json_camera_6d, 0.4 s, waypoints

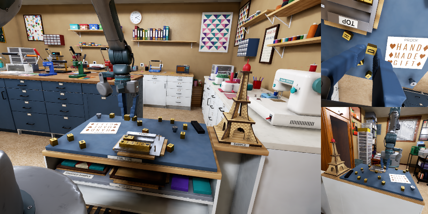R -151 35 714, 2 96 29, -98 -5 20, 21. Base. Camera 340, 3 -95 -30
{"arm": {"position": [-0.151, 0.035, 0.714], "rotation": [-0.205, 0.291, -0.934, -0.979, -0.046, 0.201], "gripper": 0.021}, "base": [0.000, 0.000, 0.000]}

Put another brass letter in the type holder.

{"arm": {"position": [-0.108, 0.057, 0.653], "rotation": [-0.874, 0.127, -0.469, -0.486, -0.199, 0.851], "gripper": 0.019}, "base": [0.000, 0.000, 0.000]}
